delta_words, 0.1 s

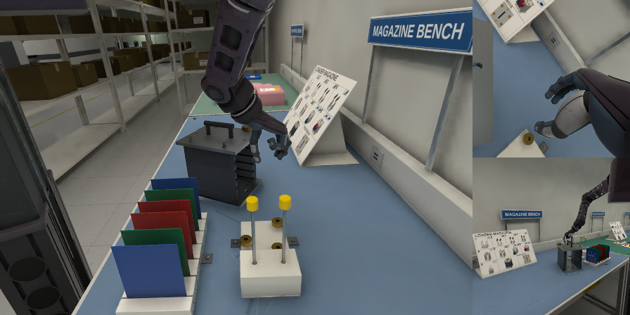R 58 256 541, 0 100 0, 94 0 35, 36, tips 12 15 105, 20 64 105, 5 64 105, -8 34 56, -19 34 49. Base. Camera 415, -2 43 90, 100 6 0

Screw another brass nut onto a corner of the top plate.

R right 9 down 53 near 30 ccw 5 open 1t500500500i500500500r500500499l500500500
